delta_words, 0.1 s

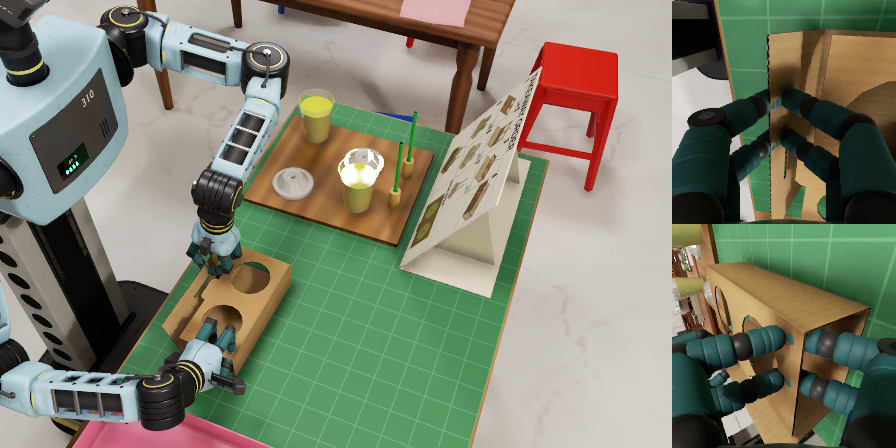R -176 1071 613, 30 56 77, -20 83 -53, 0, tips 19 -6 107, 19 10 110, -19 9 110, -19 -8 108. L -214 1057 783, -15 99 6, 91 17 -38, 0, tips 19 5 128, 19 -7 130, -19 -8 130, -19 4 128. Base. Camera 1125, 2 77 64, 100 -2 0

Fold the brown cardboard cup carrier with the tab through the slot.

R right 1 down 4 away 2 tipleft 1t500503502i500487484m500487484r500505500 L right 5 down 3 near 2 cw 1 tipleft 1t500484491i500529480m500530481r500476484
